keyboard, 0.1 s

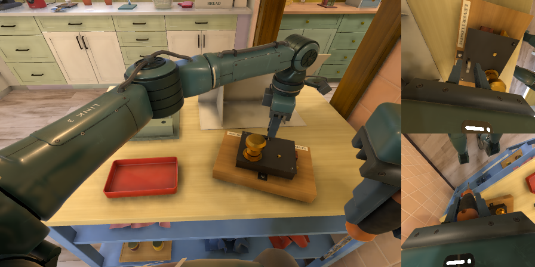R 190 204 93, 0 100 -1, -93 1 37, 33. L 201 352 411, 0 100 1, -32 1 -95, 29. Base. Head 19 42. Camera 470, 0 67 74, 100 0 0

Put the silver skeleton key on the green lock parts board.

R> x33
